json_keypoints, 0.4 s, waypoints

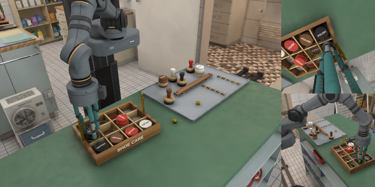R 497 -364 67, 0 -1 -100, 27 -96 1, 43. Base. Camera 1102 -609 602, -66 53 -53, 65 76 -5
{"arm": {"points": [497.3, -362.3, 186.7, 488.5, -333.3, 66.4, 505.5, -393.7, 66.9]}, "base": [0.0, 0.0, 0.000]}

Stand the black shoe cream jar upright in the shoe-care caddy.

{"arm": {"points": [497.3, -362.3, 187.1, 486.5, -326.1, 66.8, 507.6, -401.0, 67.4]}, "base": [0.0, 0.6, 0.000]}
